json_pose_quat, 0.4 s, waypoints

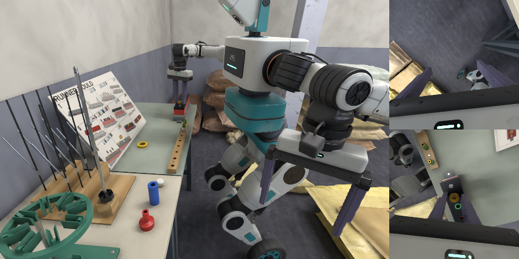R 316 -279 100, 0 0 -100, 74 -67 0, 38. L 180 520 116, 0 0 -100, 71 -71 0, 128. Base. Camera 450 772 450, -18 -88 -44, -98 19 1
{"right": {"position": [0.316, -0.279, 0.100], "rotation": [0.000, 0.915, 0.404, 0.001], "gripper": 0.038}, "left": {"position": [0.180, 0.520, 0.116], "rotation": [0.000, -0.924, -0.383, -0.002], "gripper": 0.128}, "base": [0.000, 0.000, 0.000]}

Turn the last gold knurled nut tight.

{"right": {"position": [0.317, -0.279, 0.101], "rotation": [0.000, 0.916, 0.402, 0.001], "gripper": 0.000}}
